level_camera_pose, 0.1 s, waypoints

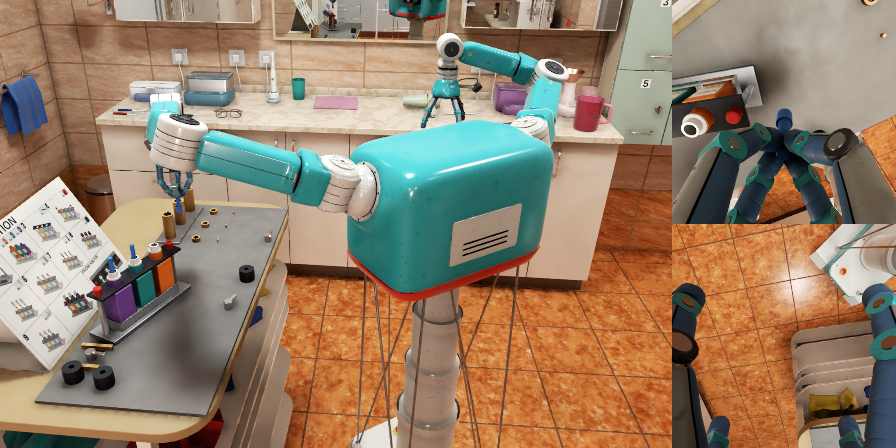R 319 549 1699, 0 100 0, -87 0 -50, 126, tips 0 -73 123, 72 0 123, 0 72 123, -72 0 123. L -393 621 1345, 0 100 -1, -13 1 99, 4, tips 0 9 122, 10 0 123, 0 -8 123, -8 0 123. Base. Camera 868, 0 47 88, 100 0 0
R580637675500600500413500450126t500500500i500500500m500500500r500500500 L402655586500600499487501599004t500500500i500500500m500500500r500500500 B500500500

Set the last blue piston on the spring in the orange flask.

L402655586500600499487501599000t500486491i477501484m502521486r522501485 B499495573
